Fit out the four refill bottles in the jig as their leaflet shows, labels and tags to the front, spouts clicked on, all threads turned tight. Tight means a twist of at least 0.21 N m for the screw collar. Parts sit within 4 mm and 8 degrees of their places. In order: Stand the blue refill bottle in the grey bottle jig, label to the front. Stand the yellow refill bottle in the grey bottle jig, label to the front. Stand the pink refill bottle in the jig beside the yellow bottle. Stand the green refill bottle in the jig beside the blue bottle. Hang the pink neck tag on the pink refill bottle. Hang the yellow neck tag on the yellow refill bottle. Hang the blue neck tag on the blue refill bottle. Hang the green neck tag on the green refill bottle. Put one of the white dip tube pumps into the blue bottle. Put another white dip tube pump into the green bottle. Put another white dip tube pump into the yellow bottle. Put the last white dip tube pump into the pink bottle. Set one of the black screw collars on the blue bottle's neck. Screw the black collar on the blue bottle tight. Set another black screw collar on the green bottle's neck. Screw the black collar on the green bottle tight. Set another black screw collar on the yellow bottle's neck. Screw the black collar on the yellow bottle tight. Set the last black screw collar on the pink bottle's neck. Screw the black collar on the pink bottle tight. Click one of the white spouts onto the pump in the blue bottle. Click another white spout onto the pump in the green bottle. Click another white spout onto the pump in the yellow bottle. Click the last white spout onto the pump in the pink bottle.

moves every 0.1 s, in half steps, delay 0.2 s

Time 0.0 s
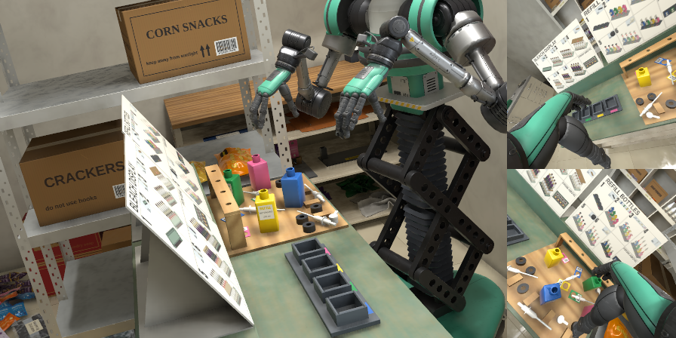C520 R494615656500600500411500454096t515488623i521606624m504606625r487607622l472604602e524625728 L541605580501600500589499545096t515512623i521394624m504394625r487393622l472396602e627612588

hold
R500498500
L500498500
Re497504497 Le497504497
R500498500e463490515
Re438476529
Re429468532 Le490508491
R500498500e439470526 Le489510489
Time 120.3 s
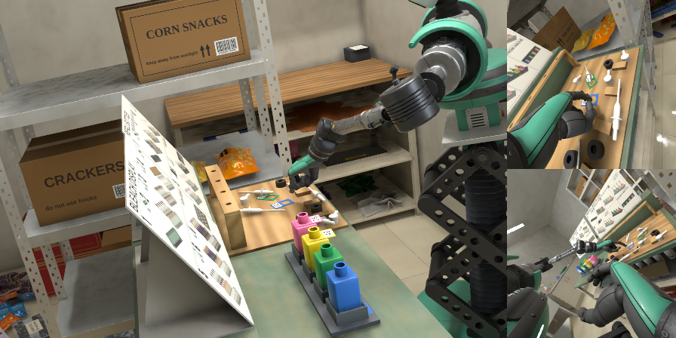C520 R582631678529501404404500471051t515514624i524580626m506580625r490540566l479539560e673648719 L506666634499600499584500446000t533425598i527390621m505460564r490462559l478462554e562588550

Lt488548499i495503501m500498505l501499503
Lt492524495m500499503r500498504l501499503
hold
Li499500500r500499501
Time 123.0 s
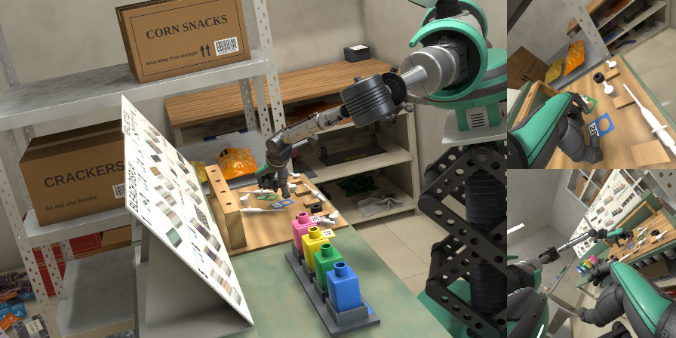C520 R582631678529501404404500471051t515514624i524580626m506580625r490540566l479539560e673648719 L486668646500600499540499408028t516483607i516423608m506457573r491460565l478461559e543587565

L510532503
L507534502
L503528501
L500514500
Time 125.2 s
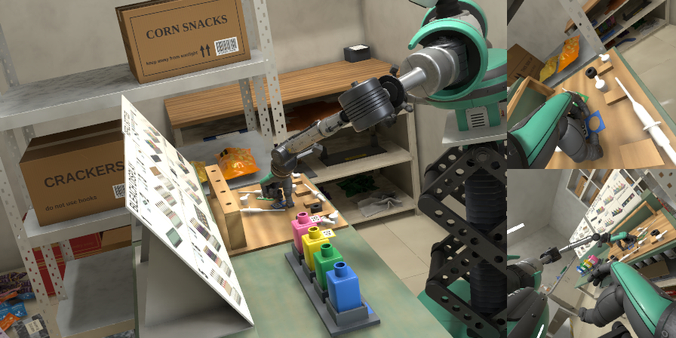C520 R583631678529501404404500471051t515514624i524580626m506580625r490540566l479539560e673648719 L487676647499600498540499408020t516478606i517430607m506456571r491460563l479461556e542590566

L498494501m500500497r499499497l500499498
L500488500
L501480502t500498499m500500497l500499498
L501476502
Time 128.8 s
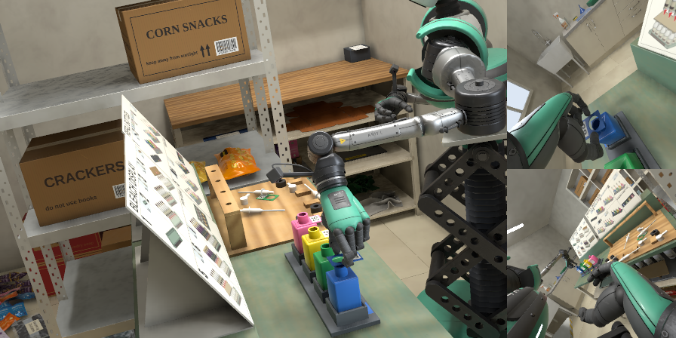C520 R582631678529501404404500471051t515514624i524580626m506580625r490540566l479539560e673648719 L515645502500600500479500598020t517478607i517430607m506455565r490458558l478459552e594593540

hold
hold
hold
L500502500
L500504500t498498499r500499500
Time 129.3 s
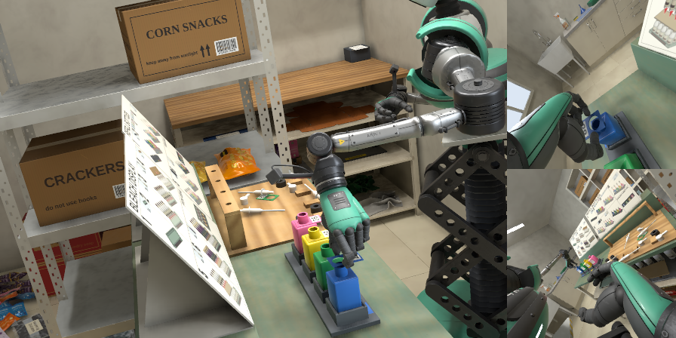C520 R582631678529501404404500471051t515514624i524580626m506580625r490540566l479539560e673648719 L515646502501600500478501598020t517478607i517430607m506455565r490458558l478459552e594593540

L500510500503502501500
L501514502
L503522501
L502524499
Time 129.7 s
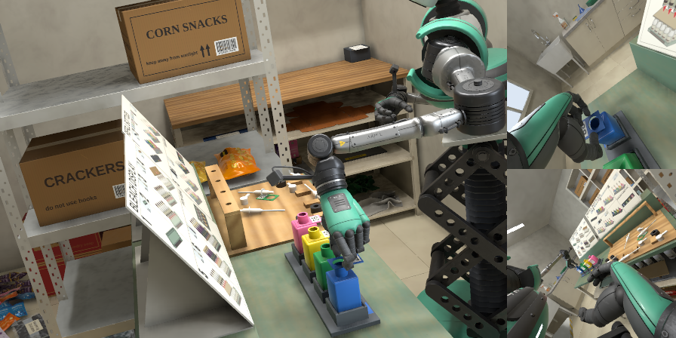C520 R582631678529501404404500471051t515514624i524580626m506580625r490540566l479539560e673648719 L514647502501600501479500598020t516478607i517430607m506455565r490458558l478459552e594593540

L500522500
L500514500
L500506500
hold
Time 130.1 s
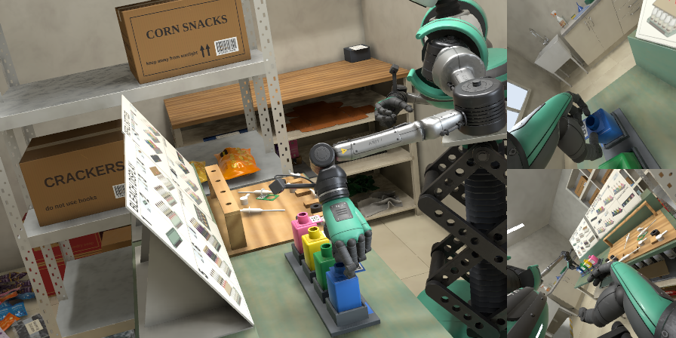C520 R582631678529501404404500471051t515514624i524580626m506580625r490540566l479539560e673648719 L515652502501600501479499598020t515478607i517430607m506455565r490458558l478459552e594593540

L500500500
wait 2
L500500500t500499499i500503499
Lt499500500i500501500
Lt500501500i500499500
Lt500502500i500498500
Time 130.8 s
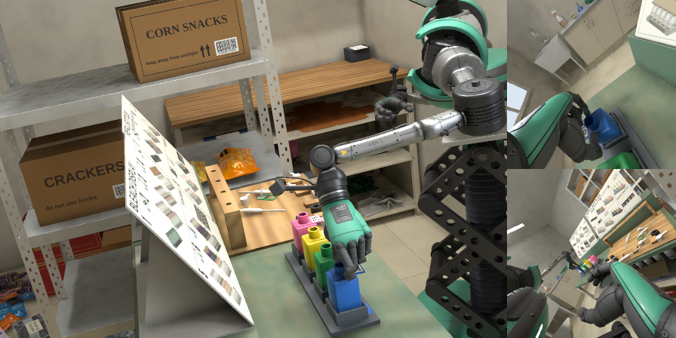C520 R582631678529501404404500471051t515514624i524580626m506580625r490540566l479539560e673648719 L515652502501600501479499598020t515478607i517430608m506455565r490458558l478459552e594593540

Lt500503500i500497500
Lt499506500i499493500m500501504r500500502l500501502
L501494502t500504500m500500506r500500504l501503503
L500484504m500500506r500500504l501502505
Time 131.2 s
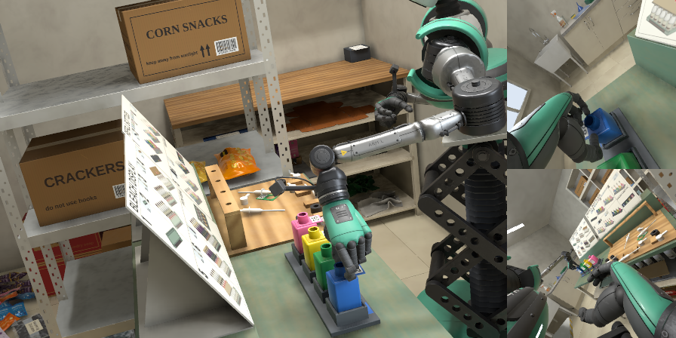C520 R582631678529501404404500471051t515514624i524580626m506580625r490540566l479539560e673648719 L515652502501600501479499598024t515480607i517427608m506455565r490458558l478459552e594593540

L498466512500504500500t501501500i500499500m500500505r500502506
L494452524500506500500m500501504r500502504l500500503e506504500
L491450547500508500500r500502503l500500503e504506500
L485454571500512500500l500500502
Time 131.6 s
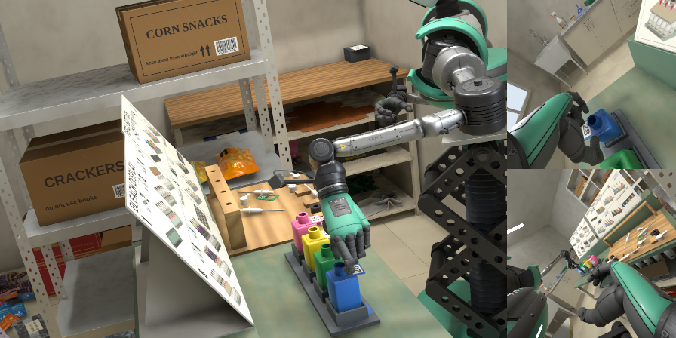C520 R582631678529501404404500471051t515514624i524580626m506580625r490540566l479539560e673648719 L514648504500600501481499598030t515484607i516422608m506456572r490459564l479461557e594593540

L478466592500514500500r500500501
L477482604499514498500
L478492601499514498500
L481498589502512499500
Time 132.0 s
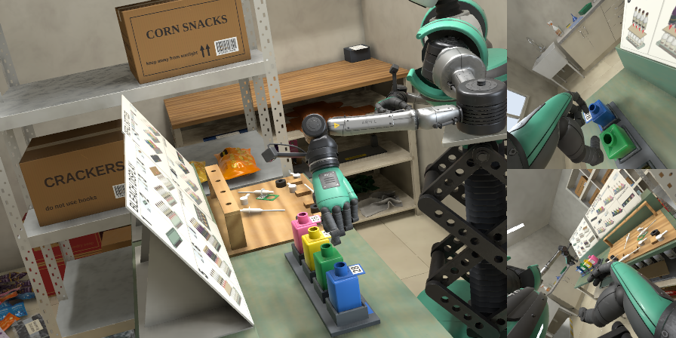C520 R582631678529501404404500471051t515514624i524580626m506580625r490540566l479539560e673648719 L511640518500600500489500599030t516484607i516422608m506457574r490460566l479461559e594593540

L485500566502508499500
L490500545502506499500
L495500521
hold
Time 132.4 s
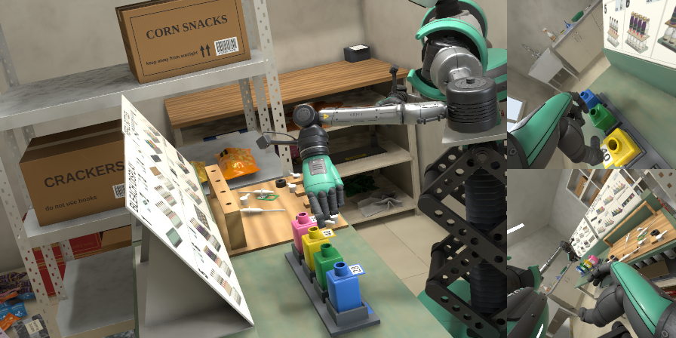C520 R582631679529501404404500471051t515514624i524580626m506580625r490540566l479539560e673648719 L507639534501600499496501600030t516484607i516422608m506457574r490460566l479461559e590591540

hold
L500500500
Lt501502504i499497506
Lt503509512i498488514
Lt500518516i499479516
Lt498524512i500478509
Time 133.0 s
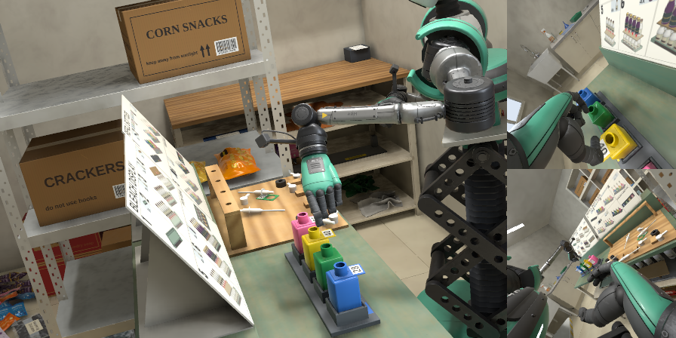C520 R582631678529501404404500471051t515514624i524580626m506580625r490540566l479539560e673648719 L507639536501600500497500600030t516485608i516421609m506457574r490460566l479461559e589591540

Lt499518505
Lt499510500i501495499
hold
hold
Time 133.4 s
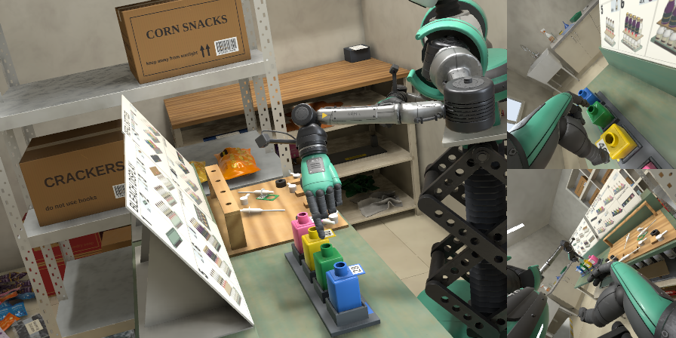C520 R582631678529501404404500471051t515514624i524580626m506580625r490540566l479539560e673648719 L507639536501600500497500600069t516510624i515395624m506457574r490460566l479461559e589591540

Lt499501500i500499500
hold
hold
hold
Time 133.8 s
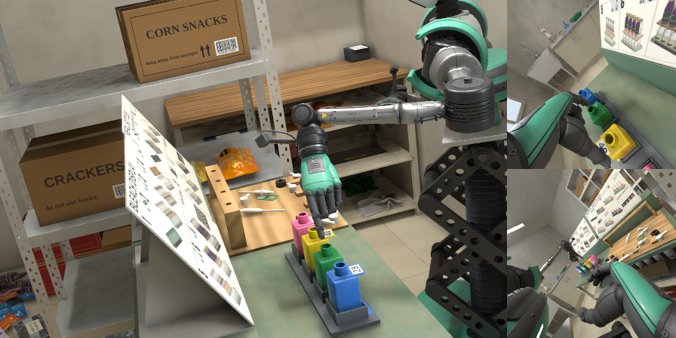C520 R582631678529501404404500471051t515514624i524580626m506580625r490540566l479539560e673648719 L507639536501600500497500600072t515512623i515394623m506457574r490460566l479461559e589591540

L497498514500502500500t500493502i500505502
L494498533499504503500t500488502i500510502
L489498560500508504500t500486501i500511501e486504503
L485500581501512508500i500512500
L477498606502516510500i500511500
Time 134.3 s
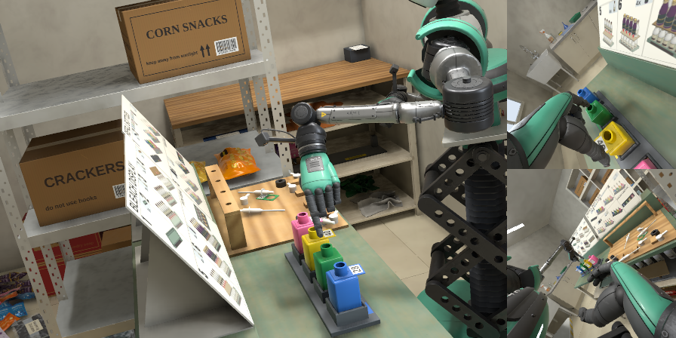C520 R582631678529501404404500471051t515514624i524580626m506580625r490540566l479539560e673648719 L506639539500600500499500600064t515507624i515399625m506457574r490460566l479461559e588591540

L475500622500518511500i500512500
L473500629502520510500t500498498i500512500
L475500628502520510500t500492500i500511500
L475498628504520511500t500489500i500505500
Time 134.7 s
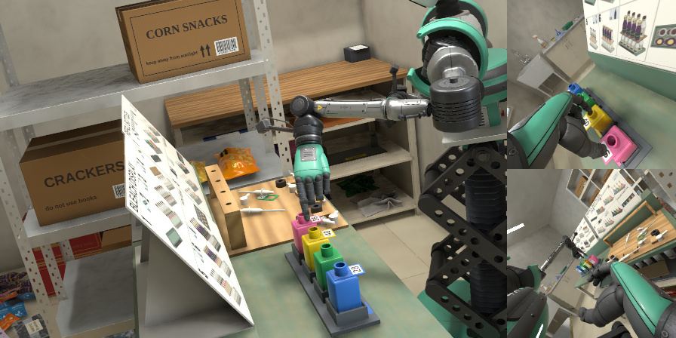C520 R582631678529501404404500471051t515514624i524580626m506580625r490540566l479539560e673648719 L501639562493600499510501599045t515496625i515417626m506457574r490460566l479461559e578588543

L475500628504518511500t500489500i500505500
L475506626504518511500t500491500i500504500
L475512626504520511500t500501500i500503500
L475522626504520511500t500497499i500508499m500500498r500500498l500499499e418474558
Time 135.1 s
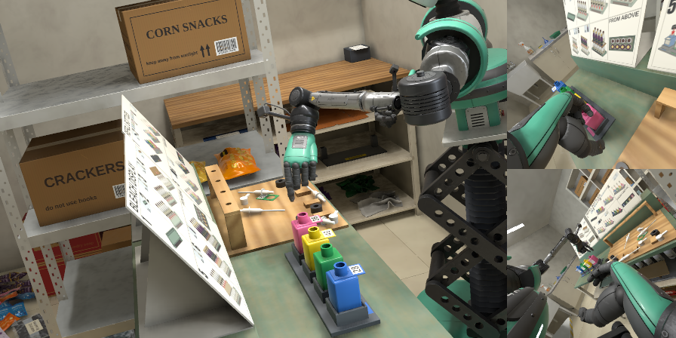C520 R582631678529501404404500471051t515514624i524580626m506580625r490540566l479539560e673648719 L496639584486599502522501598031t515486625i515424626m506457574r490460566l479461559e567585547

L476528624504520511500t500497500i500501500m500499500r500500501l501500500e420478568
L474534620504518511500t500495500i500499500m500500501r500500501
L476542619506520510500t500498500i500499500m500500501r500500501l500500501
L476542619506520510500t500498500i500499500
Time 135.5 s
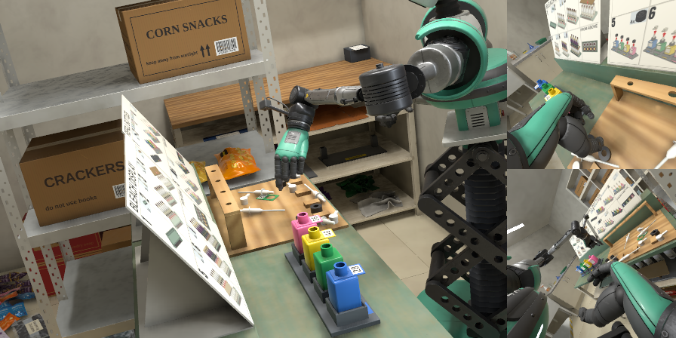C520 R582631678529501404404500471051t515514624i524580626m506580625r490540566l479539560e673648719 L490642610478597506535502594023t515482624i515431625m506457573r490460565l479461559e550580558

L476542619506520510500e442508587
L476542619508520510500e449510589
L475542617508520510500e457516588
L479540605506518509500e466522582
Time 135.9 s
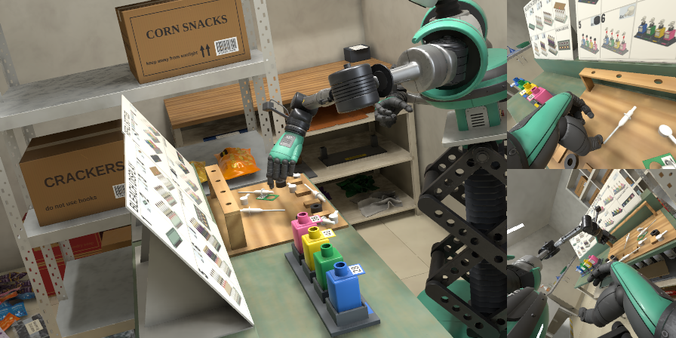C520 R582631678529501404404500471051t515514624i524580626m506580625r490540566l479539560e673648719 L484651634473595512546502589022t515479624i515429625m506457574r490460566l478461560e536581575

L480532590506514509500e476520570
L485522564505510507500
L489512543504508505500
L495504519
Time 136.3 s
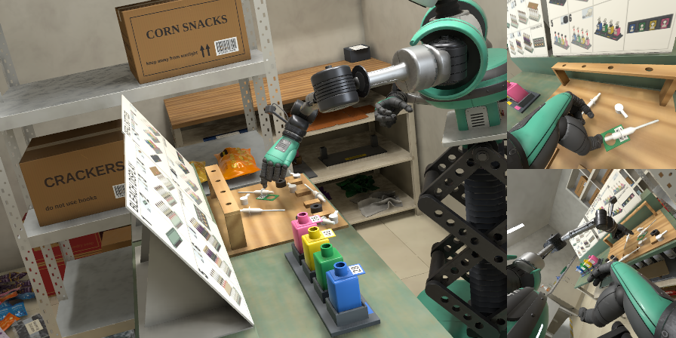C520 R582631679529501404404500471051t515514624i524580626m506580625r490540566l479539560e673648719 L479659658469593520557502582021t515479624i515428625m506457574r490460566l478461560e528586594

L498502505
hold
hold
hold
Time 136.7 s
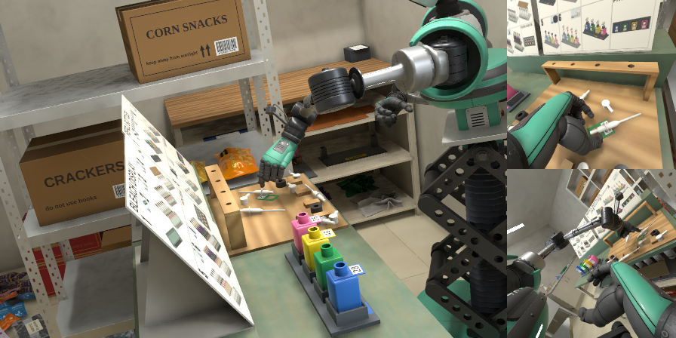C520 R582631678529501404404500471051t515514624i524580626m506580625r490540566l479539560e673648719 L478661662468592522559502580021t515479624i515428625m506457574r490460566l478461560e528586596

L497518503499498498500t500495500i500504500
L492536507
L488542509t500495500i500505500
L490532506t500495500i500505500
L495518504t500496500i500505500
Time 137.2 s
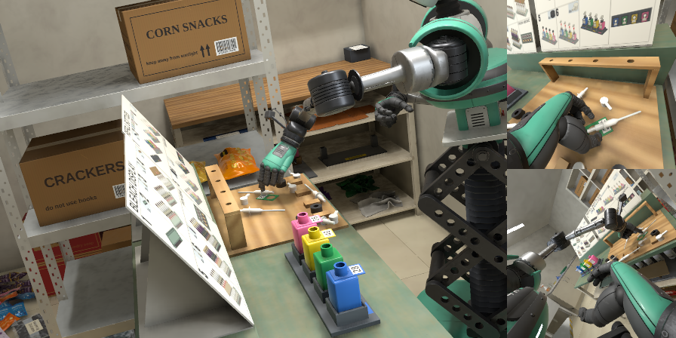C520 R582631678529501404404500471051t515514624i524580626m506580625r490540566l479539560e673648719 L477665663469593521559502581016t515475624i516431625m506457574r490460566l478461560e527588598

Lt500496500i500505500
L500500500t500496500i500505500
Lt499496500i500505500
Lt499496500i500505500
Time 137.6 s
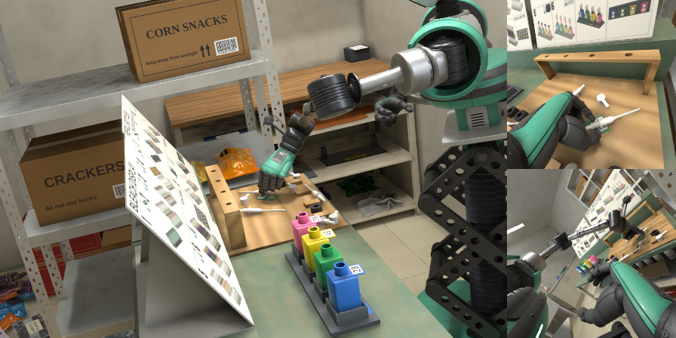C520 R582631678529501404404500471051t515514624i524580626m506580625r490540566l479539560e673648719 L476669664468593521559502581008t515470624i516437626m506457574r490460566l478461560e527591600

Lt500495500i501505500
Lt500497500i500502500
Lt501494498i501507498r500500499l501500499
Lt501488496i502513495m500500497r500500497l501500497
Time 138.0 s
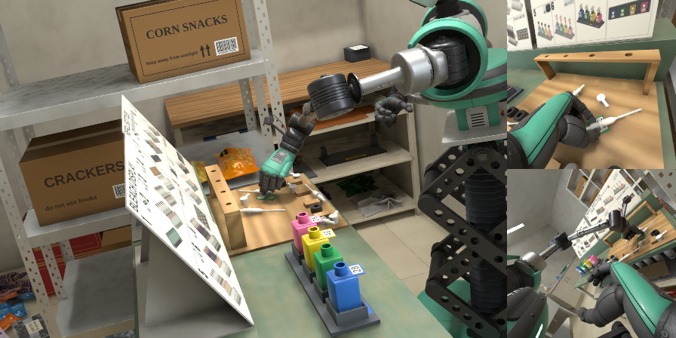C520 R582631678529501404404500471051t515514624i524580626m506580625r490540566l479539560e673648719 L476669664468593521559502581002t515466625i516441626m506457574r490460566l478461560e527591600

Lt502483494i503518493
Li503516493m500500497r500500497l501500497
L500496500t502482494i503517494m500500497r500500497l501500497
L500494500499500498500m500500497r500500497
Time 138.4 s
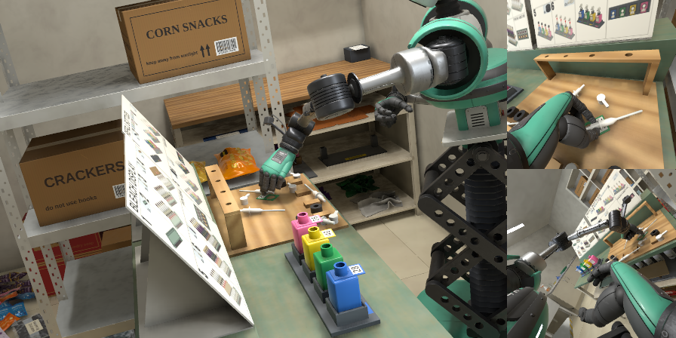C520 R582631679529501404404500471051t515514624i524580626m506580625r490540566l479539560e673648719 L476669664468593521559502581000t515465624i516443625m506456571r490460564l479461557e527591600

L501488491m500500497r500500497l500500498
L501480476500502500500i503517493m500500497r500500497l500500498e503480475
L501472454503504501500
L498468430503508501500m500500497r500499498l500499498
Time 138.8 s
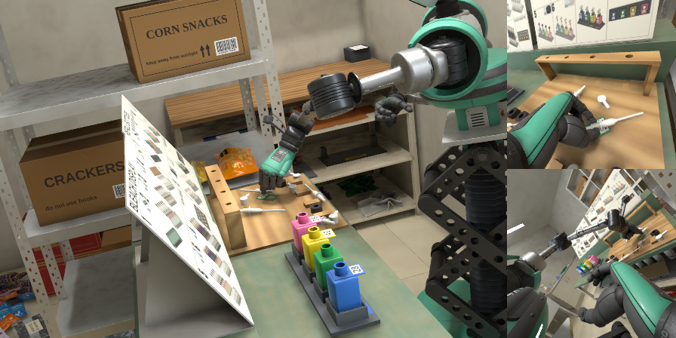C520 R582631679529501404404500471051t515514624i524580626m506580625r490540566l479539560e673648719 L476667662469593521559502581000t515465624i516444626m507456568r491460560l479461554e527590599

L497470406500510500500
L498472391500512500500t503482493i502516493m500500497r499499498e546476389
L499480384501512502500e559484388
L499490382503512501500m500499498r499499499l500499499e570494393
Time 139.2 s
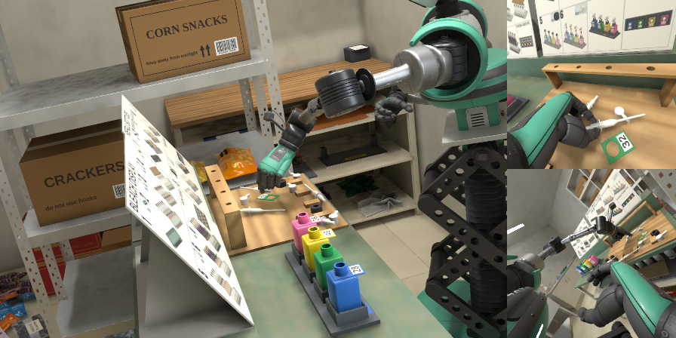C520 R582631678529501404404500471051t515514624i524580626m506580625r490540566l479539560e673648719 L476661644470592524564501577000t514465624i517444626m507456564r490459557l479460552e534585579

L495504384501512502500
L497520389501512502500
L497530405501510502500t503483494r500498499
L498536425503508501500
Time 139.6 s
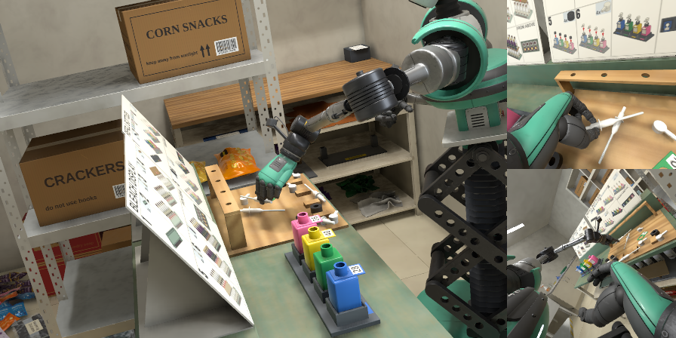C520 R582631678529501404404500471051t515514624i524580626m506580625r490540566l479539560e673648719 L475660624471592527570501572000t515465624i516443625m507455563r490459557l478459551e545584563

L499534449501506502500
L500528472
L500518489
L499512498
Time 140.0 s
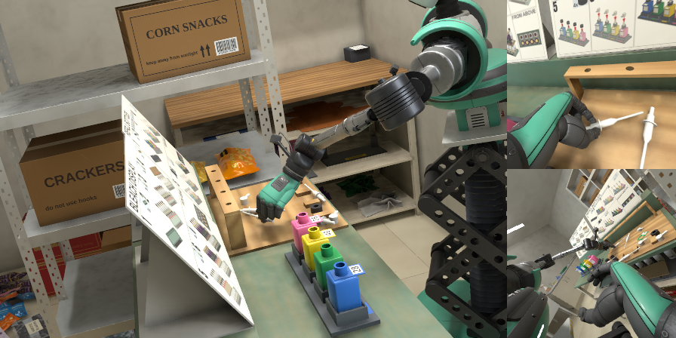C520 R582631678529501404404500471051t515514624i524580626m506580625r490540566l479539560e673648719 L475667610472592529574501568001t515465624i516443625m507455563r490457556l478459551e555587554

hold
L500502500
hold
hold
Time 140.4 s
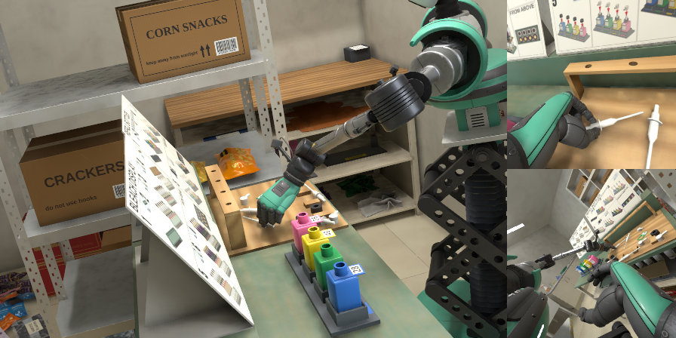C520 R582631678529501404404500471051t515514624i524580626m506580625r490540566l479539560e673648719 L475670609472592529574502568001t515465624i516443625m507455563r490457556l478459551e555588554

L500500500t502491497i502509497
L500502500t499500500i500501500
L500500500t500501500i500499500
L500498500t500501500i499498500
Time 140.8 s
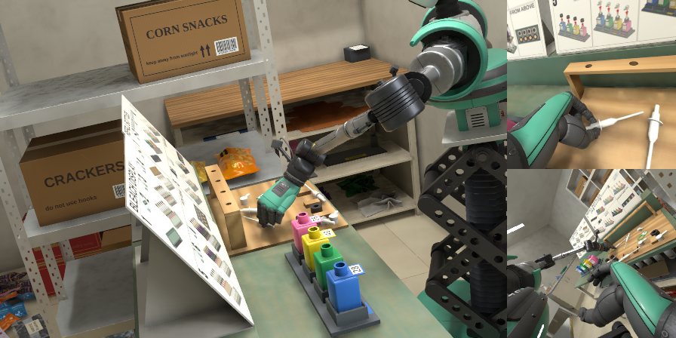C520 R582631678529501404404500471051t515514624i524580626m506580625r490540566l479539560e673648719 L475670609472592529574502568001t515465624i516443626m507455563r490457556l478459551e555588554

L503492501499500498500t501502500
L505484502499500496500t500502500i499498500
L515470505493500492500t500508500i499491500m500501504r500501504l500500502
L525462509487500488500t500511500i499487500l500501503
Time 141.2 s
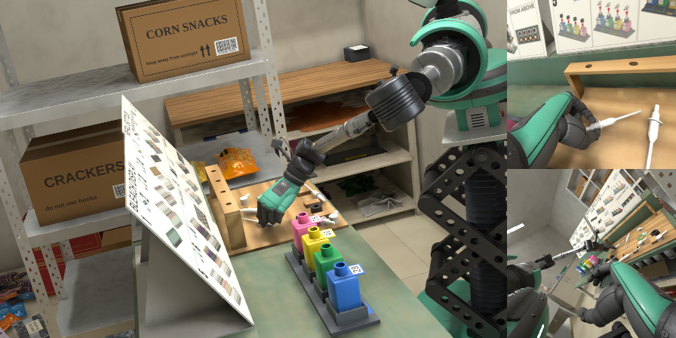C520 R582631678529501404404500471051t515514624i524580626m506580625r490540566l479539560e673648719 L475669609472592529574501568005t515468624i516441626m507455563r490457556l478459551e555588554

L537464513481500484500m500501508r500502507l501502506
L545474515477500481500
L542488514480502482500r500499503l500500503
L532498509484502487500m500500502r500500502l500500502
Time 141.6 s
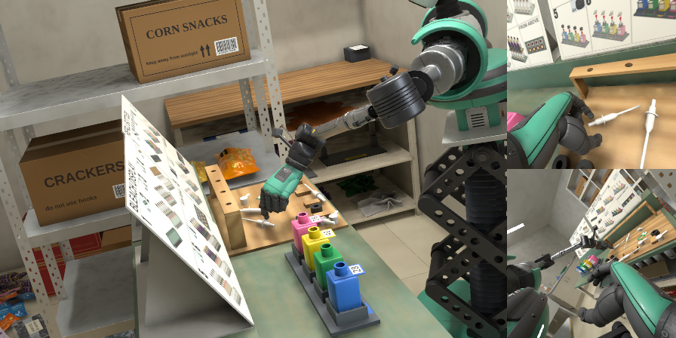C520 R582631678529501404404500471051t515514624i524580626m506580625r490540566l479539560e673648719 L482662611481596520573501568020t515478624i515429626m507457569r490459562l479460556e556586553

L517502504m500500502r500500502l500500502
L506502504497500497500
Lm499500502
L500500500r500501501
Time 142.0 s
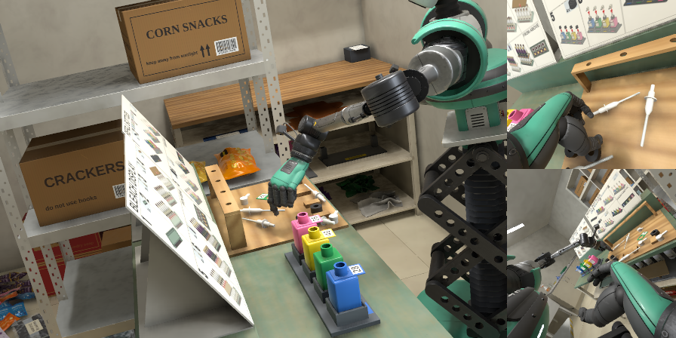C520 R582631679529501404404500471051t515514624i524580626m506580625r490540566l479539560e673648719 L487662612488599511574502567022t515479624i515428626m507457572r490459565l478461559e553586555

hold
Li500498500
Lt500507501i500490501
Lt500519502i500479501
Lt500528499i500475499
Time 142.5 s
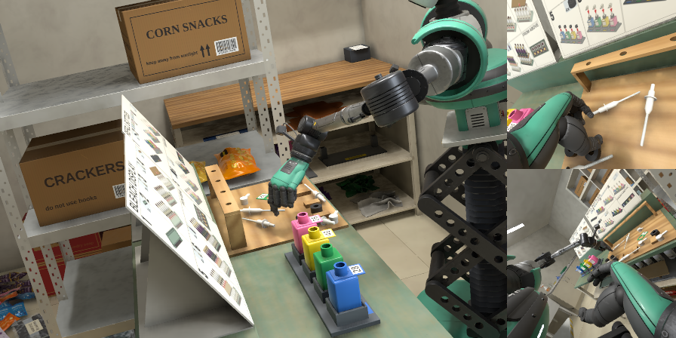C520 R582631678529501404404500471051t515514624i524580626m506580625r490540566l479539560e673648719 L487662612489599511574501567022t515479624i515427626m506457574r490460566l478461559e553586555

Lt501526497i501478496
hold
hold
hold
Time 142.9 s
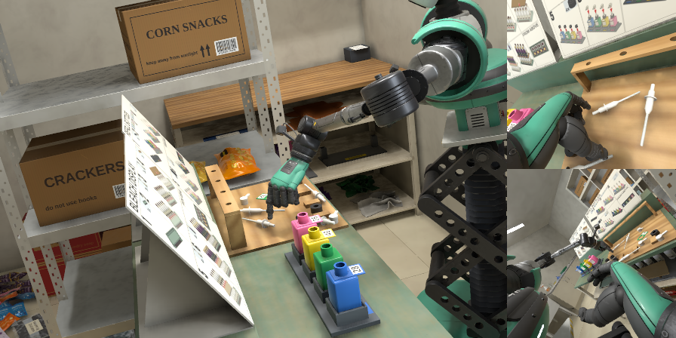C520 R582631678529501404404500471051t515514624i524580626m506580625r490540566l479539560e673648719 L487662612489599511574501567061t515505625i515401625m506457574r490460566l478461559e553586555

Li500499500
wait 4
L497500514499498498500t499490501i499512502
L492500533499496498500t499484502i499518499
L485500560497492497500t500485499i500517495
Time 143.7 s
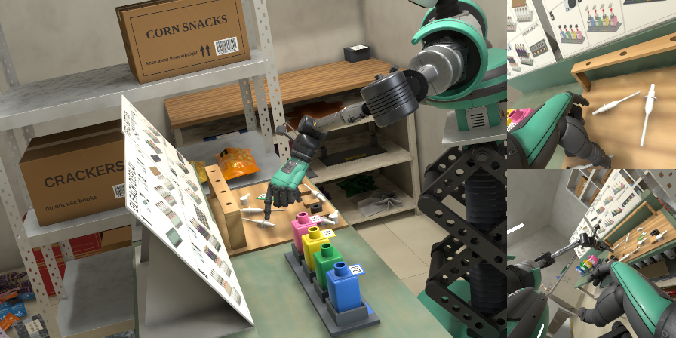C520 R582631678529501404404500471051t515514624i524580626m506580625r490540566l479539560e673648719 L487662612489599511574501567071t516512623i516395623m506457574r490460566l478461559e552585556

L479500583493488494500t500488493i500513487
L474502607493484492500t500488486i501510485
L471506621492482490500t501490484i500504492
L471512628492482490500t500495491i500503495e430510648
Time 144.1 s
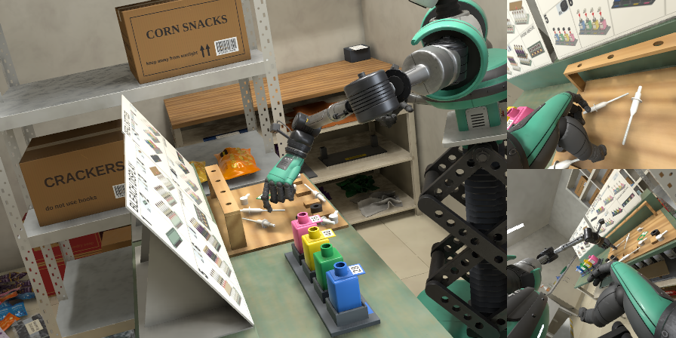C520 R582631678529501404404500471051t515514624i524580626m506580625r490540566l479539560e673648719 L484662625491599507569501572040t515493620i515418615m506457574r490460566l478461559e538585571

L471516628493482492500t500499498i500501500e446514652
L473518616493484494500t500497500i501504498m500500499r500500499
L478522597493488494500t500498499i500501500m501500500r500499500
L482514569496492495500t500494498i500504499m500500499r500500498l500500499
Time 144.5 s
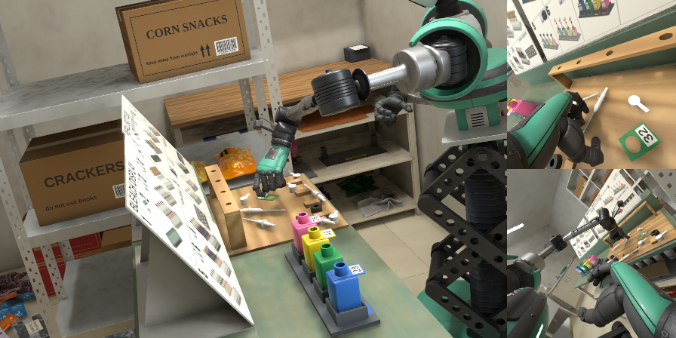C520 R582631678529501404404500471051t515514624i524580626m506580625r490540566l479539560e673648719 L478664647496600502561501579031t515486609i516422609m506457574r490460566l478461559e528587594

L488508546499494496500t500500498i500498499m500500501r500500501l500500501
L495504521i500498499
L498500507r500500501
hold
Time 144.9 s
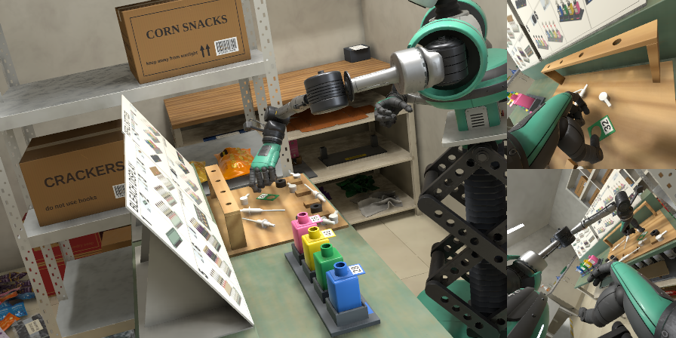C520 R582631679529501404404500471051t515514624i524580626m506580625r490540566l479539560e673648719 L475667664501600498554501584027t516482607i516424608m506457574r490460565l478461559e526592615

hold
hold
L500508500
L500516500
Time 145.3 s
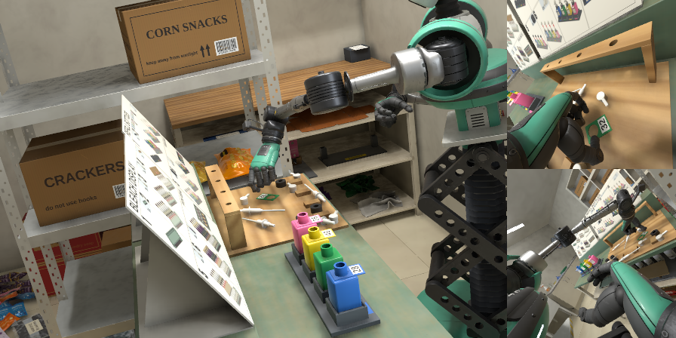C520 R582631678529501404404500471051t515514624i524580626m506580625r490540566l479539560e673648719 L475668664501600499555501584029t516484607i516422607m506457574r490460566l478461560e526592615

L500528500
L500534500
L501530502
L500520500
